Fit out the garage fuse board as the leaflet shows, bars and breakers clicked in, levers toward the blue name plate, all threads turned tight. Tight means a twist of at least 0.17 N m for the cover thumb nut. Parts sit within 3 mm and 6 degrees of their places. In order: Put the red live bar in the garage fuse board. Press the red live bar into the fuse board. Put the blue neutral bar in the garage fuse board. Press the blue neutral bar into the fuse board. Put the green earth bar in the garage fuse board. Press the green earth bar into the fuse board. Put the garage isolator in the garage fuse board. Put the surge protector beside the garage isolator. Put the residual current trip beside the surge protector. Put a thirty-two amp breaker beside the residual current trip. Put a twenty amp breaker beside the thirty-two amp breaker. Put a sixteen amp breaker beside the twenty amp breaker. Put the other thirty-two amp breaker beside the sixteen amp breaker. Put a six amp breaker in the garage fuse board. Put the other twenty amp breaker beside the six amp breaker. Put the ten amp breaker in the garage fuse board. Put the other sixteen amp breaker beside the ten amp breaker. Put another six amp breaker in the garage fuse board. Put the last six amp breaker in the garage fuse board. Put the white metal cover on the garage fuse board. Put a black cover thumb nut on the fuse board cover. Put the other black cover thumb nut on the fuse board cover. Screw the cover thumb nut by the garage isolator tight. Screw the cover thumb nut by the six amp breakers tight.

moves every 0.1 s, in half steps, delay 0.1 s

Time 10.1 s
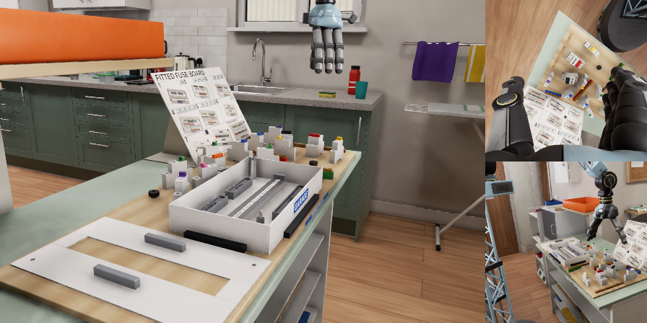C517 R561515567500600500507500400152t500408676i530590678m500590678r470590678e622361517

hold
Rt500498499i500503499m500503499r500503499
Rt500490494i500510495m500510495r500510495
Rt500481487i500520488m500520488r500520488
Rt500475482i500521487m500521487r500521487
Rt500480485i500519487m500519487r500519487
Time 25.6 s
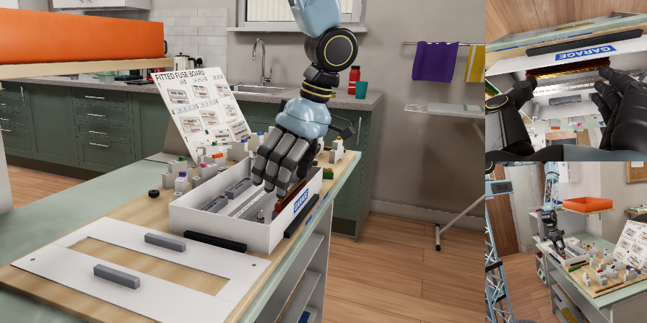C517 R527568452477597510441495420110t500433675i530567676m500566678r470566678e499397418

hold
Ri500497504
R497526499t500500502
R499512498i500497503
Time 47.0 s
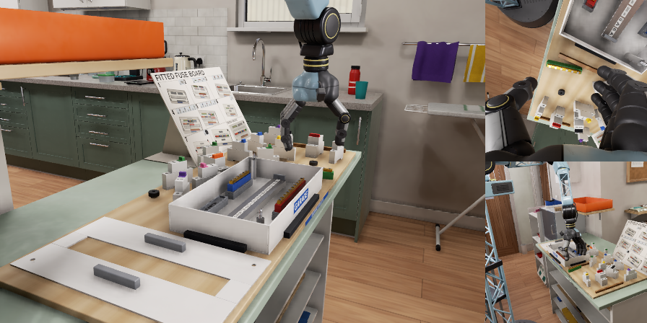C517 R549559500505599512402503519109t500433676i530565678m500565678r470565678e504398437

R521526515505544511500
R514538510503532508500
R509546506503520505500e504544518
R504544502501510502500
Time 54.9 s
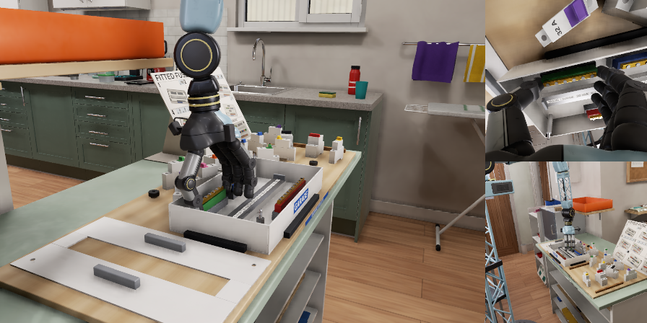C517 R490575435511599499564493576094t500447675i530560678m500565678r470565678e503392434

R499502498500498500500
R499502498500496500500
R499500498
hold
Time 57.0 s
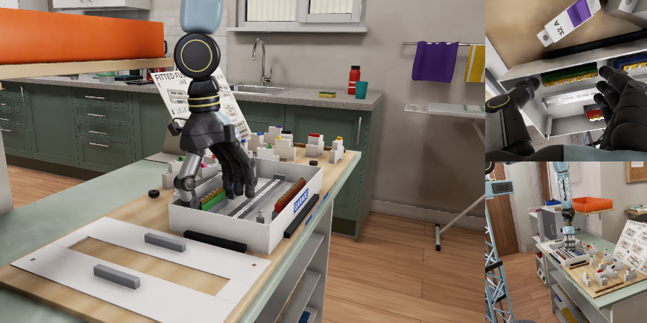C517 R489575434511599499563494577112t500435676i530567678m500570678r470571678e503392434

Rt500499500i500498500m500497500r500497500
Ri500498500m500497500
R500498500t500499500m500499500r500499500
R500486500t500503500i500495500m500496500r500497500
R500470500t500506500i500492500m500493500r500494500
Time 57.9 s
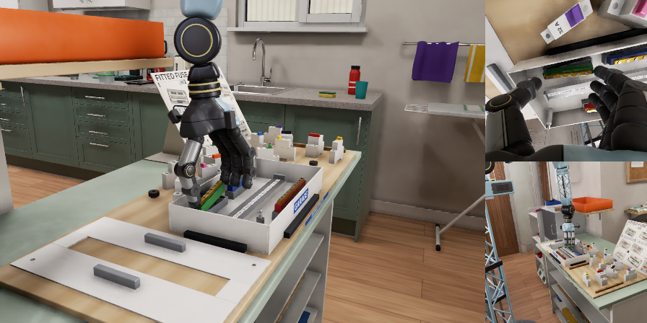C517 R489567434511599499563494577088t500442676i530561678m500554678r470556678e505385434

R499496503499506498500t500505500m500489500r500489500
R499500503499506498500t500507500m500489500r500488500
R499500503499506498500t500508500m500488500r500488500
R501500502499506498500t500509500m500488500r500488500
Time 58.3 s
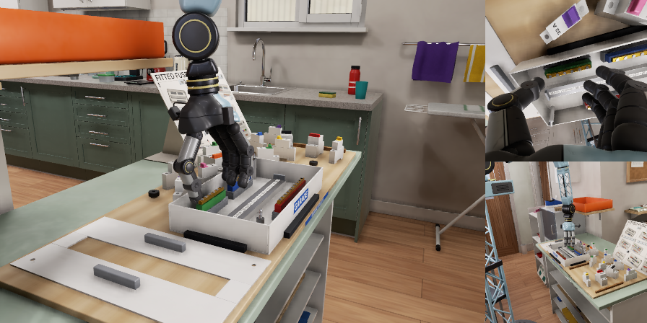C517 R489567435512599498566493575068t500449676i530562678m500541678r470542678e505385436

R501500502500506500500t500510500m500495500r500490500
R501500502500506500500t500511500m500495500r500495500
R500500500499506498500t500512500r500496500
R500500500497506499500t500505499i500494500m500495499r500496499
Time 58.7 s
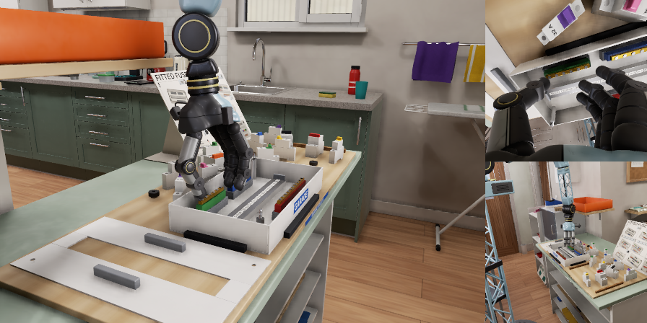C517 R489567435513599497569493572049t500461676i530562678m500533678r470533678e506385437

R499500503497506499500t500501500i500498500m500499500r500499500
R499500503500506500500t500502500i500496500
R499500503500506500500t500503500i500495500
R500500500499506498500i500491500
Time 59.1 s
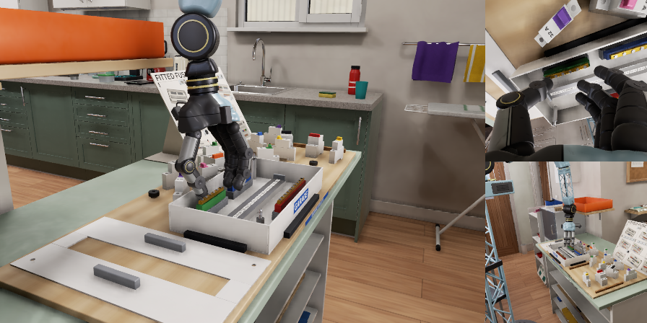C517 R489567435513599496572494569044t500464676i530557678m500532678r470532678e506385439

R501500502499506498500t500502500i500489500
R501500502499506498500i500489500
R501500502i500489500
Ri500488500
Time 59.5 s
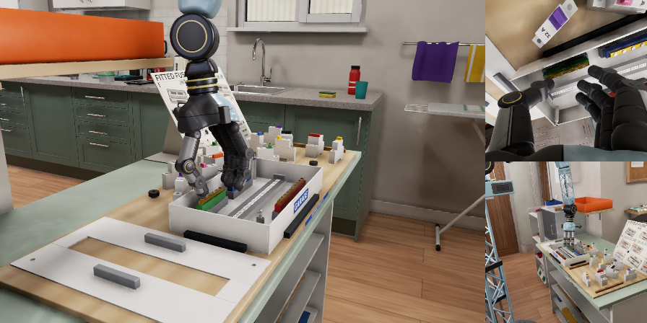C517 R489567436514599495575493566043t500466676i530544678m500532678r470532678e506385440

Ri500488500
Rt500508498i500498500m500496499r500496499
Rt500517495i500497499m500491498r500491498
R499502498t500499500i500498500m500501500r500501500
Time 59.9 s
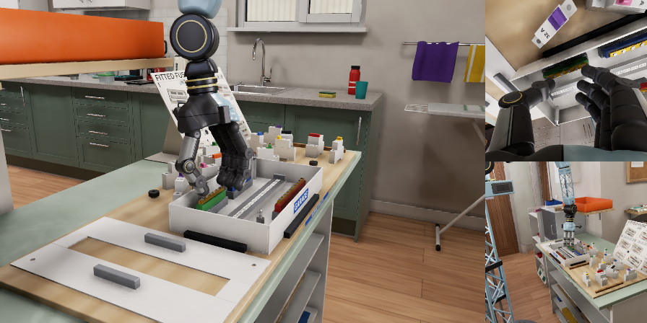C517 R489567436514599494575493566032t500472674i530536678m500528677r470528677e506385441

R497504499500496500500i500496500
R497510499m500505501r500505501
R499514498500496500500
R501518497
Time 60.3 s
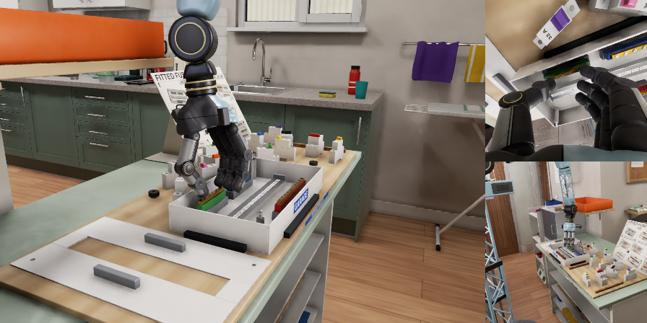C517 R489568435514599495573493568040t500468675i530533678m500531678r470531678e506387440

R502524499t500498501
R503530498i500498501
R504532500t500497502
R504534500499500498500t500499501i500500501m500499500r500499500
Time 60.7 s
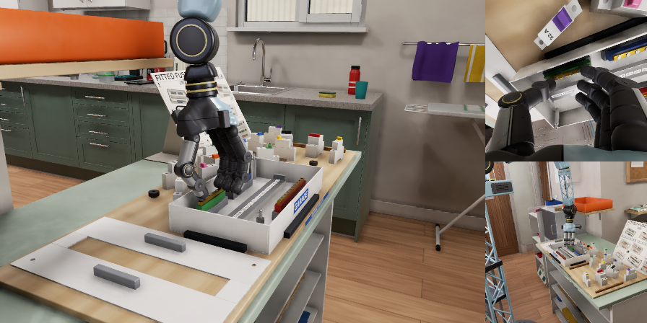C517 R489569435512599495573494568039t500469674i530533677m500531678r470531678e506387439

Rt500503500i500498500m500498499r500497499
R504534500t500506499i500496500m500496499r500495499
Rt500508499i500494500m500495499r500495499
Rt500508499r500496499
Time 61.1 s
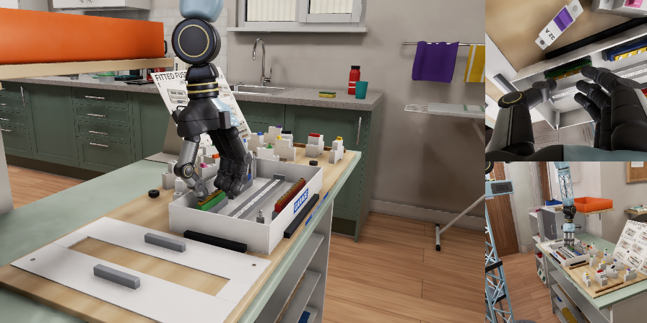C517 R488569435511599496573495568034t500470673i530536676m500528677r470527677e505387439

hold
R505518504t500504500i500494501m500501500r500501500
R505504504t500497502i500497502m500506501r500506501
R504490502t500491503i500500502m500509502r500510502
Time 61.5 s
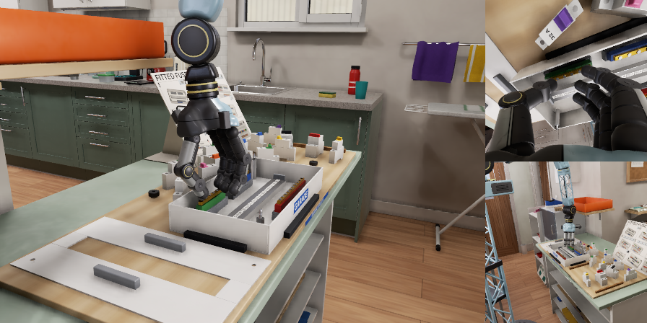C517 R489569435512599496573494568034t500470674i530534677m500528677r470527677e506387439

R503478501t500491502i500502501m500508501r500509501
R500474500
R500480500
R500488500
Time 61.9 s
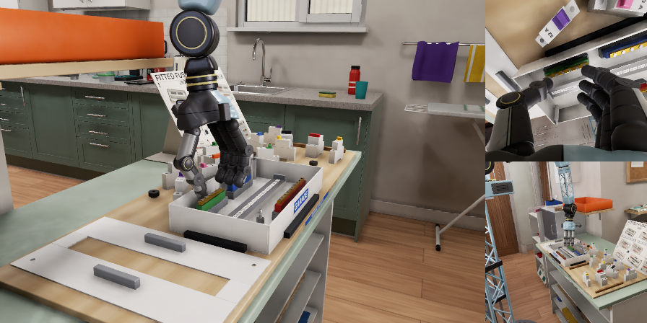C517 R489565435513599495573494568050t500462676i530536678m500535678r470536678e507383440

R500492500
R500494500
hold
hold
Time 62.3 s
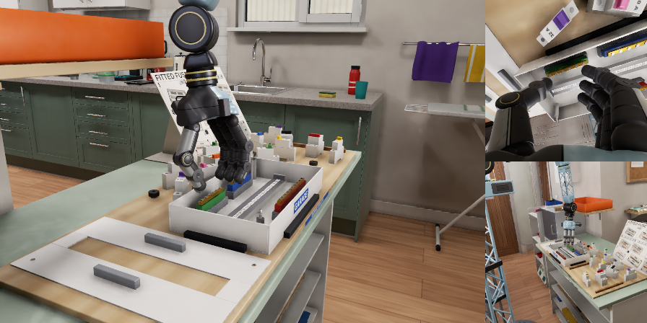C517 R489563435513599495573494568051t500462676i530536678m500536678r470536678e507382440

hold
Rt500498501i500504501m500502501r500504501
Rt500486505i500518502m500514504r500518502
Rt500466505i500548501m500533504r500548501
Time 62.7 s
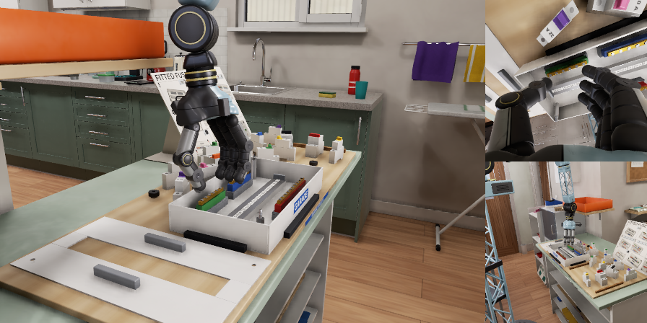C517 R489563435513599495573494568058t500458677i530542679m500540680r470542679e507382440

Rt500455501i500566490m500546500r500566490
Rt500460496i500559482m500539496r500559482
Rt500476495i500541479m500523495r500541479
Rt500486496r500520487
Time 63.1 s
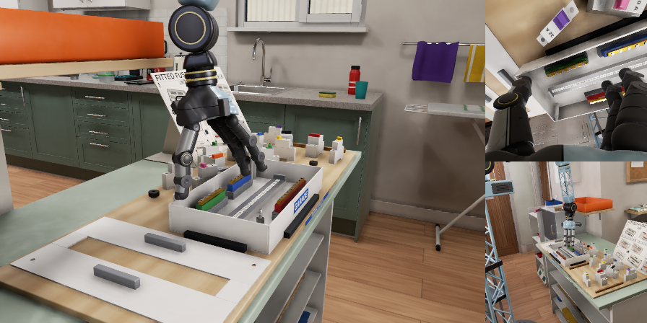C517 R489564435513599495573494568151t500413678i530614665m500587679r470614665e507382440

Ri500511491r500511491
Rt500497499i500504496
R503500505t500503499m500497500
R508500514500498500500t500507500m500493500r500501499
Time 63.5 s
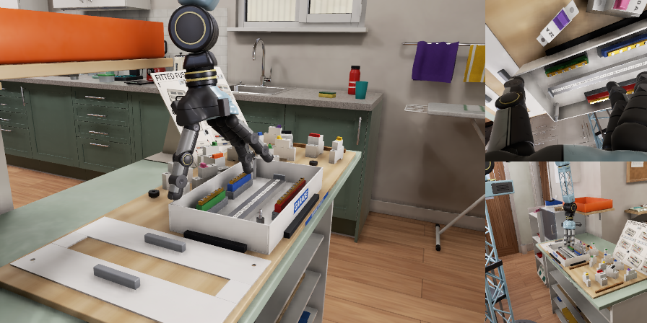C517 R489564436513599495573494568152t500409677i530624657m500589678r470624657e507382440

R520498532t500509499m500491500
R534496554501496502500t500510499m500490500e520490547
R546492577499494503500t500509499m500490499e530486566
R557492594500492504500t500508500m500490500e538486580
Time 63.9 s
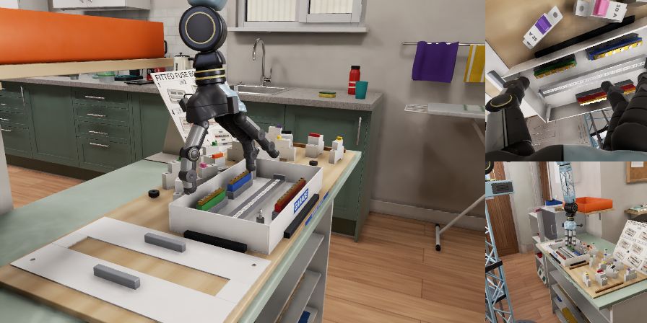C517 R495563445512599495571494570132t500420676i530624657m500576678r470625657e510381448

R564492606500492504500t500507500m500490500e545488587
R566492610500490504500t500507500m500490500e551486589
R565490612499490503500t500507500m500489500
R564492611500492504500t500507500m500489500
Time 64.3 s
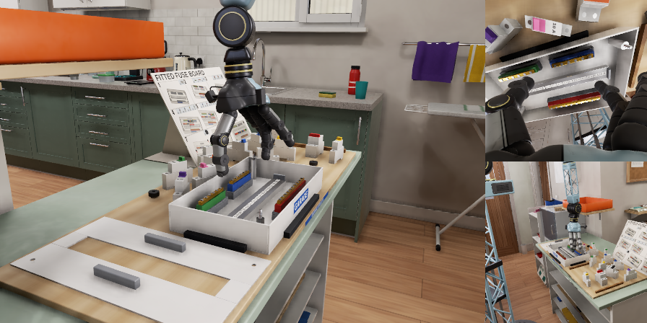C517 R507561467510599496566496575111t500429676i530624657m500563678r470625657e520378466

R566492610502492503500t500508500m500489500
R566492610502492503500t500508500m500489500
R564492611502490503500t500509500m500489500
R564492613500490504500t500509500m500495500
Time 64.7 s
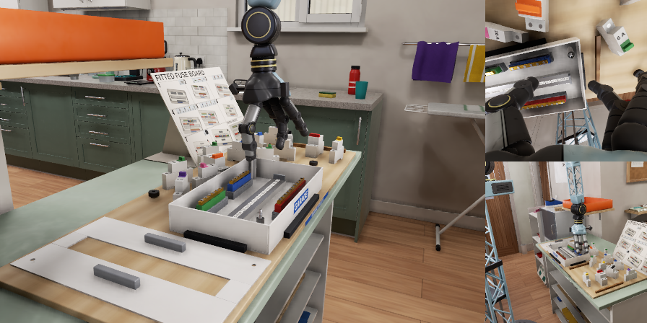C517 R520560489507600497562498579089t500437676i530624657m500550678r470625657e533376482

R565492612500490504500t500509500m500496500
R565492612502492503500t500509500e597498583
R566492610502492503500t500509499e598502578
R564492611502492503500t500500499m500495500e602504573
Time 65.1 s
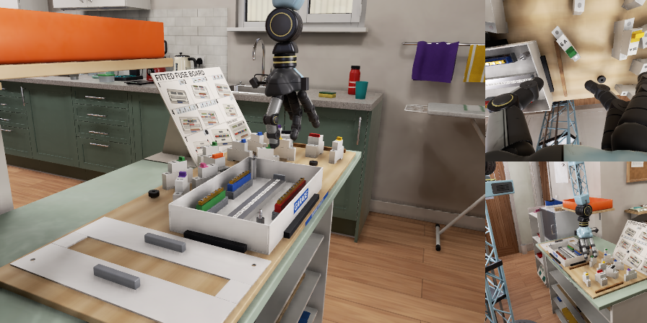C517 R533558511505600498556499583076t500447676i530624657m500546678r470625657e552376499

R564492611500492504500t500509499i500496504m500481497r500496504
R563492609500490504500t500502500i500501500m500501500r500501500
R566492610502490503500t500504500
R564492606502492503500i500501499m500510501r500501499
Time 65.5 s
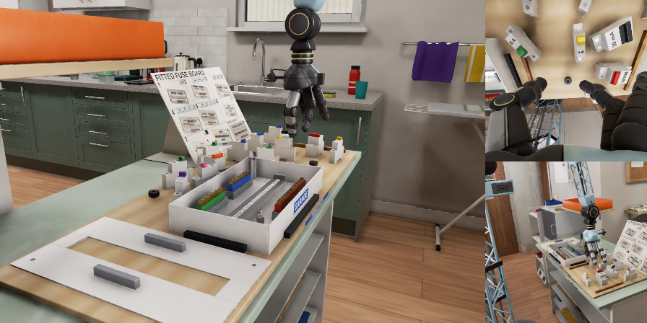C517 R546556534502600499550499586067t500451676i530624657m500542678r470624657e574377512

R560496599502494503500i500501499
R553500589502494503500r500501499e596522537
R545508573502494503500e580530530
R534518554501496502500e556534522
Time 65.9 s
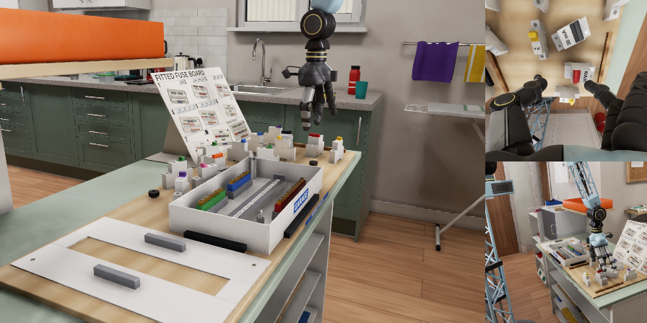C517 R557556552500600500546500589070t500452676i530623658m500546678r470623658e593382519

R521524534501496502500e527534514
R508522516
R502516503
hold
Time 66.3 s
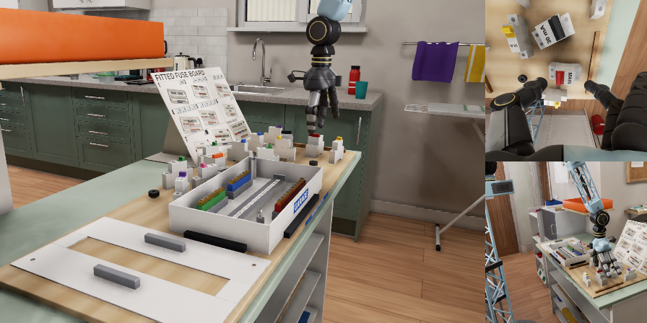C517 R560561556500600500545500590070t500452676i530623658m500546678r470623658e597387521

hold
hold
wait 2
R499510498t500503500i500501499m500497500
R499520498t500507500m500493500
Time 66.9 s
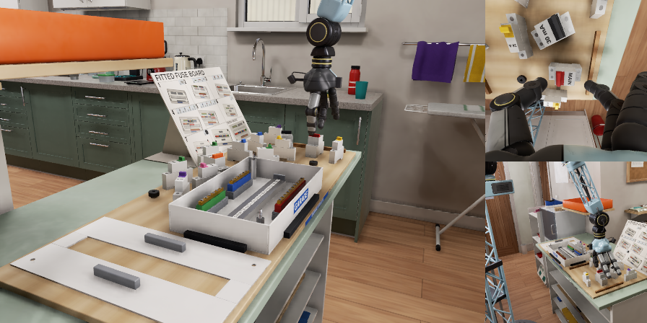C517 R560561556500600501545500589070t500452676i530623658m500546678r470623658e596388521

R499532498499502498500t500510500m500490500
R499536498t500511500i500502498m500489500
R501532497t500512500m500489500
R501522497t500507499i500501499m500490498r500500499
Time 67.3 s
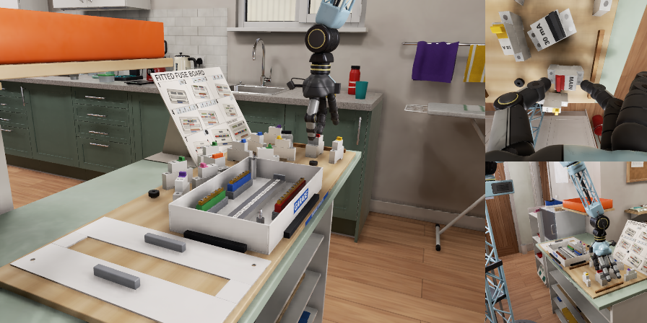C517 R559568556500600500545500589049t500462676i530622659m500535678r470623658e595394522

Rt500501500i500502498m500499500r500502498
Rt500506499i500502498m500490498r500501499
Rt500517495i500499501m500474491r500499500
Rt500528490i500495504m500459482r500496503
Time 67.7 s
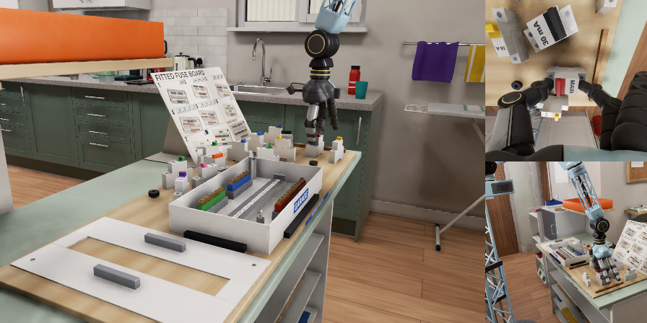C517 R560569556500600500545500589041t500467676i530621660m500531678r470621660e594395522

Rt500528489i500492506m500458481r500493505
R500500500t500527490i500492506m500459482r500495504
Rt500525491i500492506m500461483r500497502
Ri500492505m500462484r500499500
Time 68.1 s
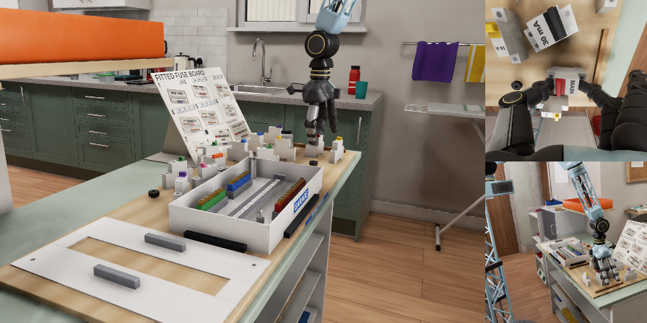C517 R560569556500600500545500589038t500468675i530613667m500530677r470609669e594395522

Rt500524492m500463485r500499501
R500494500i500497502r500496502
R500482500t500523492i500495503r500494503
R499460498
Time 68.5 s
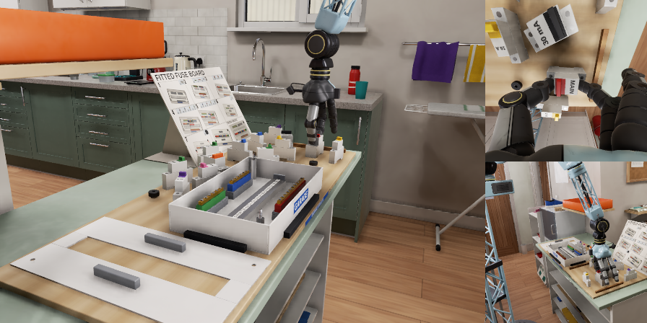C517 R560569556500600500545500589038t500468675i530606671m500530677r470606671e594394522

R497434495500498500500i500497501m500464485r500495503e510440494
R491416482500494500500i500498501m500464486r500494503e507424489
R484410467500490500500i500498501e500412481
R475424445500482500500i500496502r500497501e482420476
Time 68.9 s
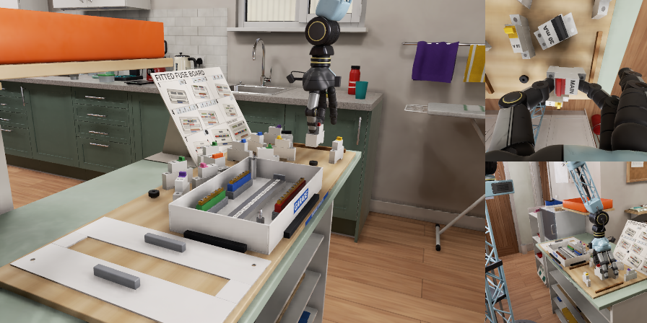C517 R558556554500600501543499590038t500468675i530601674m500530677r470599675e594379519

R465444425499474498500i500497501r500497501
R455470405499468498500
R449488392497464499500t500522493i500498501r500498501
R447500385497462499500i500497501m500465486
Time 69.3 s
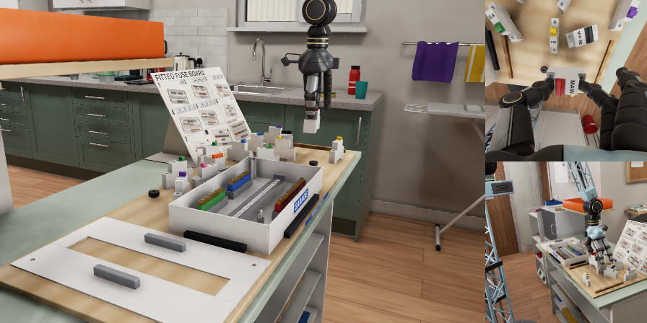C517 R551546538500600501526499597038t500468675i530598675m500530677r470596676e583368512

R449504384499462498500e402482453
R447504385499462498500
R447504385499462498500
R450504390500462500500
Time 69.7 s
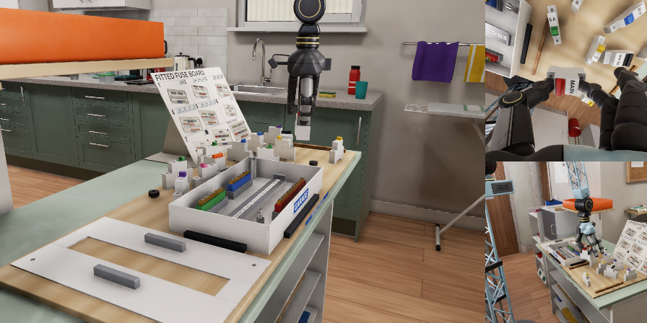C517 R541547515500600501499499600038t500468675i530595676m500530677r470595676e562365501

R453504395500464500500
R455502401499468498500t500521493m500466487
R457502404499468498500
R457502404500468500500
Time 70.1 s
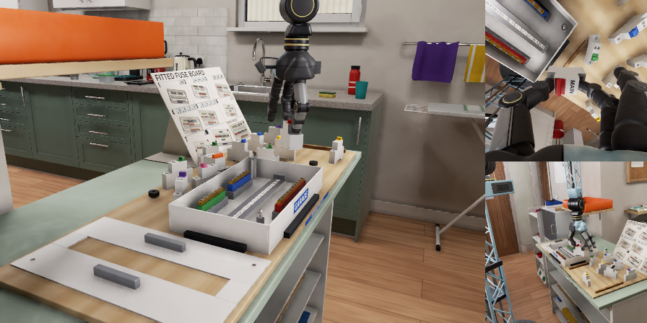C517 R531548495501600501475500597038t500468675i530595676m500530677r470595676e541363484

R455504398500466500500
R451504391500464500500
R452504389500462500500e422506386
R452504389500462500500e430504384
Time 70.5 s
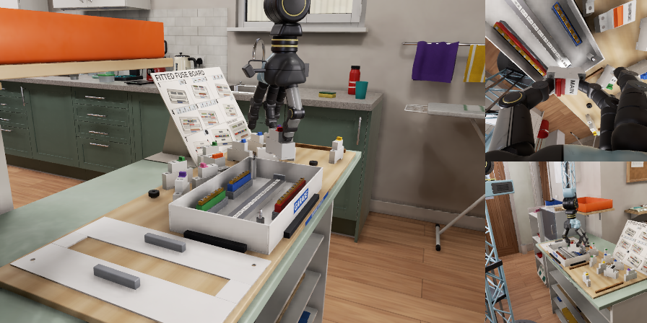C517 R522549474500600501452499588038t500468675i530595676m500530677r470595676e523364462

R450504385500462500500
R449504384500460500500
R447504385500460500500
R449504388499462498500
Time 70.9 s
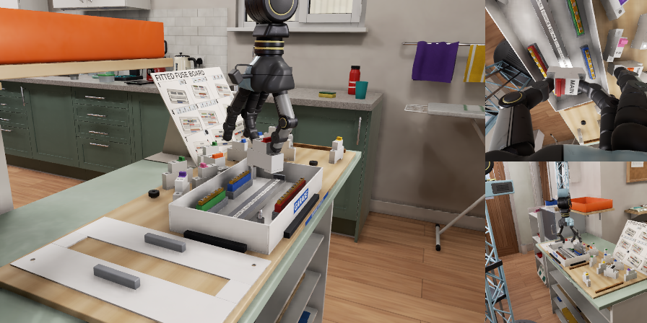C517 R512550451500600501430499572038t500468675i530595676m500530677r470595676e511365438

R450504394500464500500
R456506403500466500500
R460508414500470500500
R467514429500476500500
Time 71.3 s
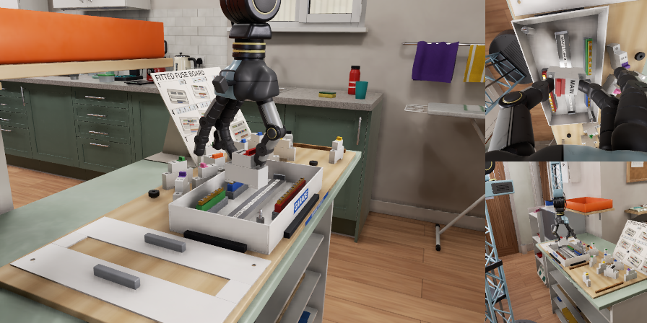C517 R502551431500600501415500552038t500468675i530595676m500530677r470595676e506367421

R474520448498482501500
R485528465498488501500
R490528480500494500500
R497526492
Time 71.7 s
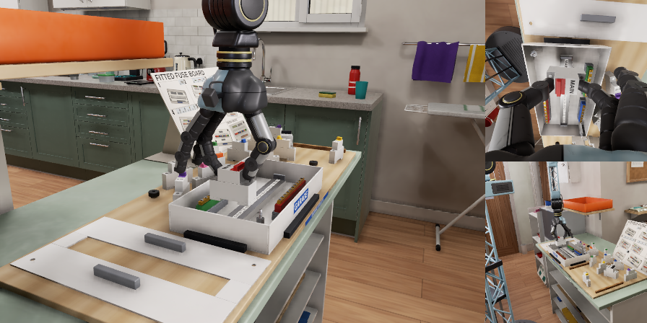C517 R498556421500600500409500542038t500468675i530595676m500530677r470595676e504372414

R499514498
R501506502
hold
hold
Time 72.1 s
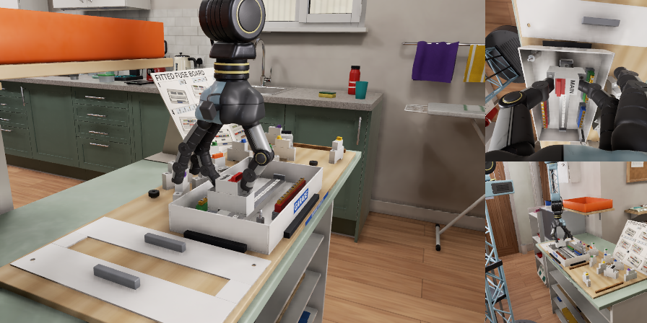C517 R498559420500600501409500541038t500468675i530595676m500530677r470595676e503374413

hold
R500498500
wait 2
R507510496500498504500
R508518495504498510500
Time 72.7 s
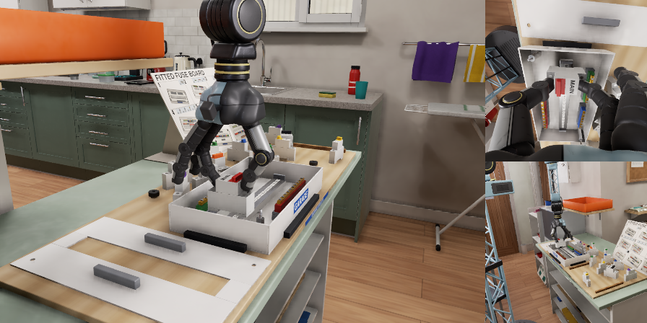C517 R497559420500600501409500541038t500468675i530595676m500530677r470595676e503375411

R511522491505500511500
R505516492506500510500
R506514499504500507500
R500512500
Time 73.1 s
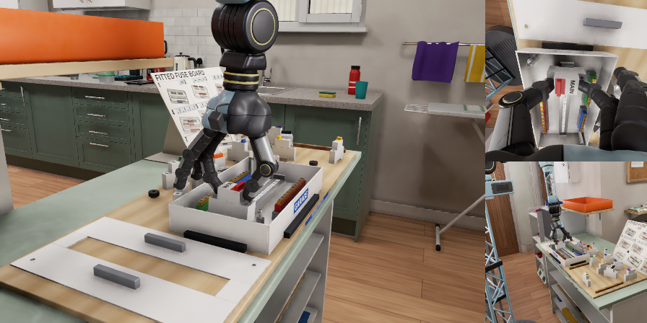C517 R499563419493600503409492541038t500468675i530595676m500530677r470595676e501381392

R496510500500500500500
R491506501500500496500
R493504504496500490500
R490504506495500489500
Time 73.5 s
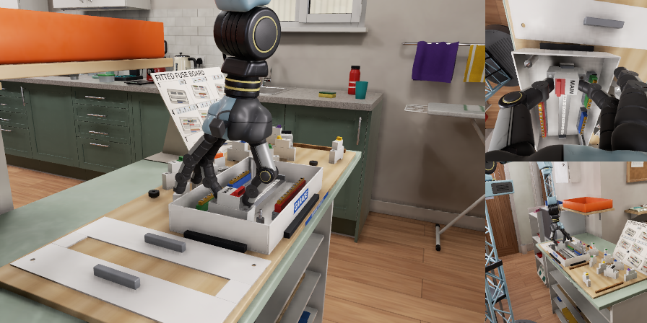C517 R498565419494600503409493541038t500468675i530595676m500530677r470595676e500382398

R493508507495500492500
R497514502
R499520498
R499526498
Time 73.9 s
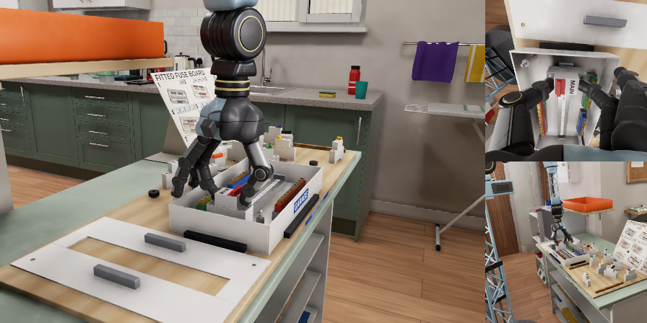C517 R497566420499600501409499541038t500468675i530595676m500530677r470595676e501382409

Rt500523493m500465487
Rt500526492m500462484
R500514500t500528490m500459482
R500502500m500458482
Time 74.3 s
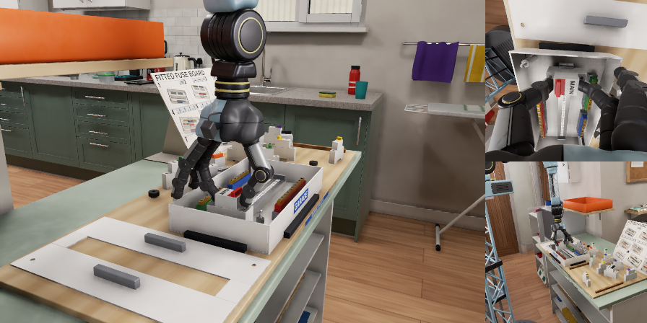C517 R497566420499600501409499541038t500468674i530595676m500529676r470595676e501382410

R500496500
R500490500
hold
hold
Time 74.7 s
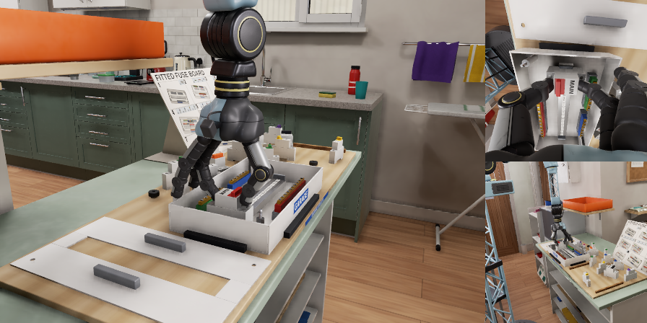C517 R497566420499600501409499541038t500467675i530595676m500529677r470595676e501381409

Rt500527491m500461483
Rt500526492m500463484
Rt500525492m500464485
Rt500514496m500479493
R500496500t500501499m500498499
